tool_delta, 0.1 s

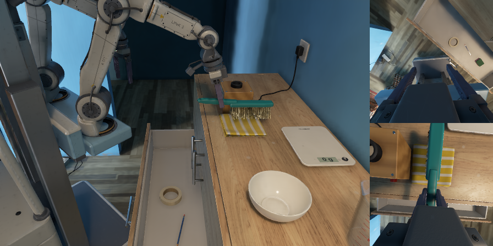R 134 449 866, 26 97 1, 3 1 -100, 22. L -271 452 1106, 0 100 0, 73 0 -68, 80. Camera 1045, 0 53 85, 100 0 0

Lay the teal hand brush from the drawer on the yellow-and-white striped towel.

R497499518499501500478 L500500500
